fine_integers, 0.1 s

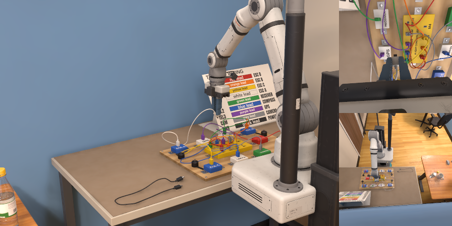R 527 22 989, 0 3 -100, -99 -13 0, 14. Base. Camera -1082 1056 1576, 85 -43 -29, -46 -89 -3
52672,2157,98919,-23432,20598,278,1375,0,0,0

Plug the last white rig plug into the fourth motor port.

49051,-571,98393,-22293,19949,2385,0,9,0,4
